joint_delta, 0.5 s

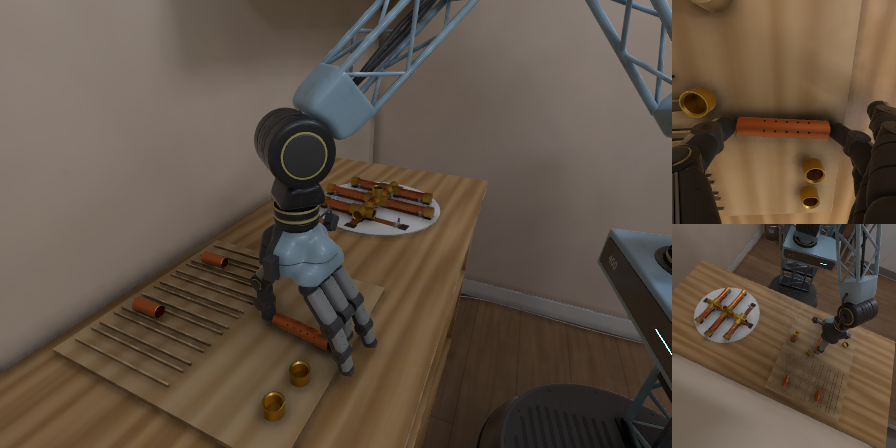R joints 3 35 31 104 -23 47 -125, 670 230 33, 0 1 -100, -97 26 1, 109, tips 0 -69 177, 30 100 175, 0 64 178, -30 95 176. Torso joints 327. Base. Camera 498 631 437, 25 -85 -47, -96 -29 1

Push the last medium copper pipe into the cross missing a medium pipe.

R486482479494536513599510t500490499i500525482m500499500r500529480 B500500500
